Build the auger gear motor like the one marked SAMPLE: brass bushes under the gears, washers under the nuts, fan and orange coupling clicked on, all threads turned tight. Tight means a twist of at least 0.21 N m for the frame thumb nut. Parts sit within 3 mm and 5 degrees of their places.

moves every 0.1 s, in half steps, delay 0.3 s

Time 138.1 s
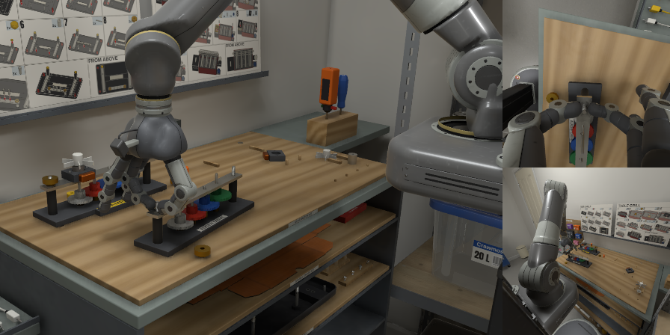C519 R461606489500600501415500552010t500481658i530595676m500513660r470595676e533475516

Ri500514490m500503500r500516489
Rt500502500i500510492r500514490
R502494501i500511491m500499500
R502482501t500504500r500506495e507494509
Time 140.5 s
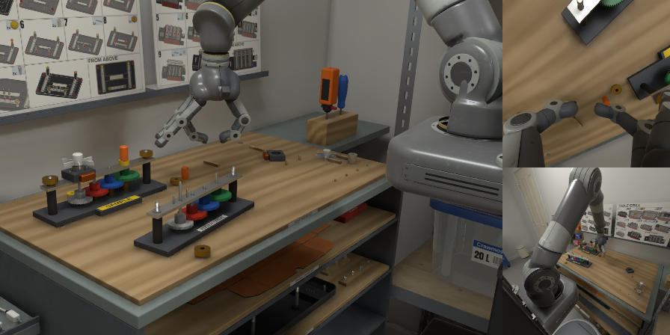C519 R482599579499600505404500473025t500474658i530625657m500523660r470618663e560472555

R526524613504474502500e524544556
R528522614504476502500
R528524614502476501500
R524524612502476501500
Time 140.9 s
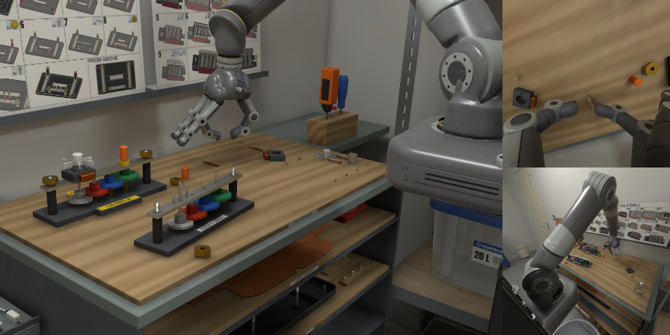C519 R489605608497600506412500452025t500474658i530625657m500523660r470619662e566482570

R524526612504476502500
R526526613504476502500
R525526606504480502500
R522524592502484501500
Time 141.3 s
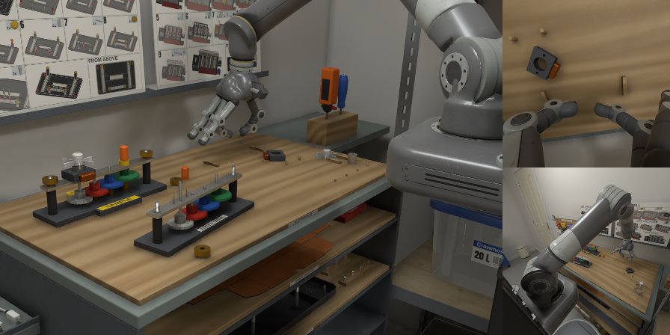C519 R494610630495600506422500438025t500474658i530625657m500523660r470619662e569491579

R516518570502488501500
R509512545
R505506524
R501502509502500501500
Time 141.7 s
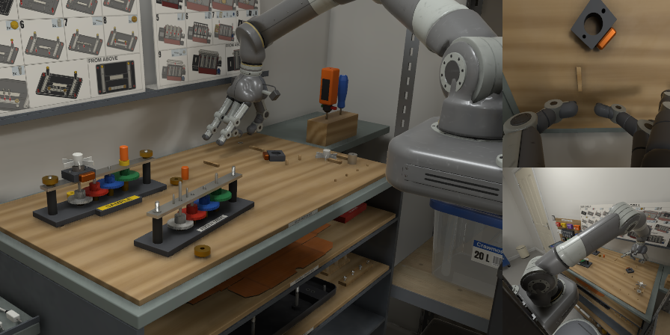C519 R500615653493600506432500426025t500474658i530625657m500523660r470619662e571506588

hold
hold
R501498498
hold
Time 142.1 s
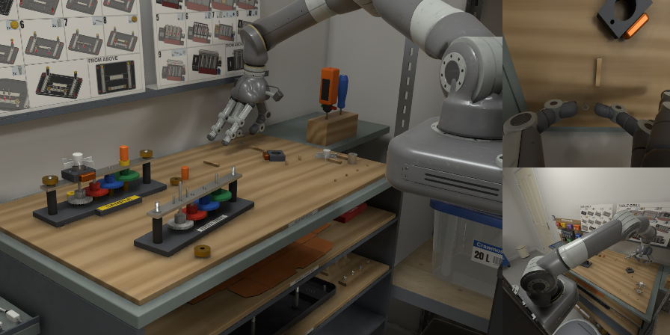C519 R501617660493600506434500425025t500474658i530625657m500523660r470619662e570512590

hold
R493510506
R486520512
R480526516
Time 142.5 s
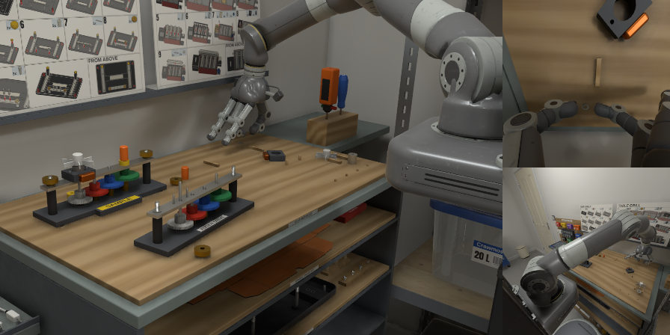C519 R501617660493600507434500425025t500474658i530625657m500523660r470619662e570511590

R479528515
R484524513
R487516510
R495508507
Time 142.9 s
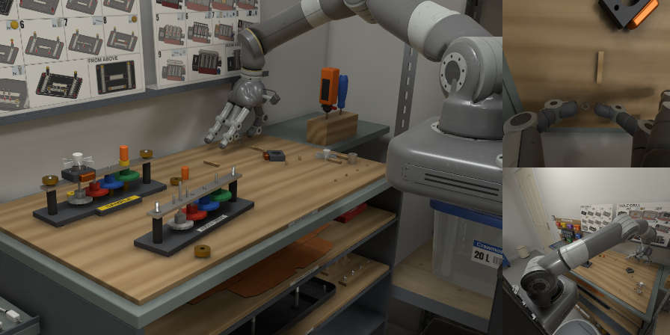C519 R499621662493600506434500425025t500474658i530625657m500523660r470619662e567517590

hold
hold
Rt500505500m500495500
hold
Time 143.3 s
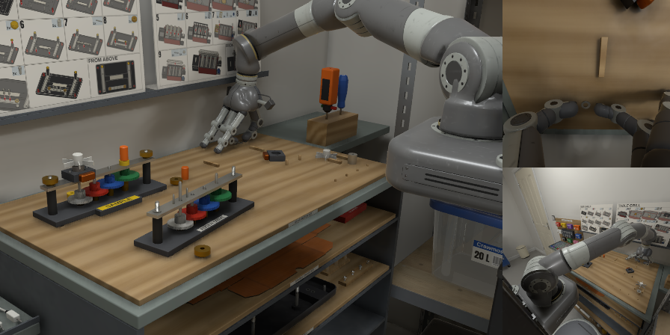C519 R496624664493600506434500425025t500475658i530625657m500523660r470619662e563523590

hold
Rt500503500m500496500
Rt500503500m500496500
R499502497m500496500
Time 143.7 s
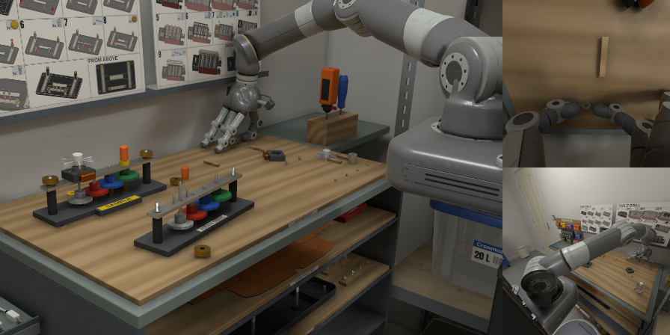C519 R496624664493600507434500425017t500479658i530625657m500519660r470619662e564523591

Rt500503500m500496500
Rt500504500m500496500
Rm500496500
Rt500501500m500499500
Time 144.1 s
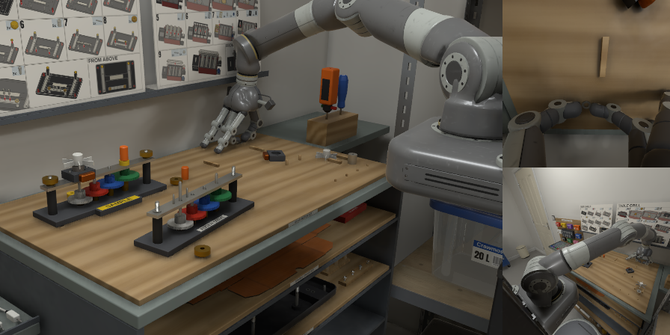C519 R496624664493600507434500425011t500481658i530625657m500515660r470619662e564523591

Ri500499501m500498498r500505496
Rt500502498i500494505m500495497r500501499
R502498496i500493506r500496503
R505488493t500503498i500493506m500494497r500492506
R515474489i500492506m500494498r500494505
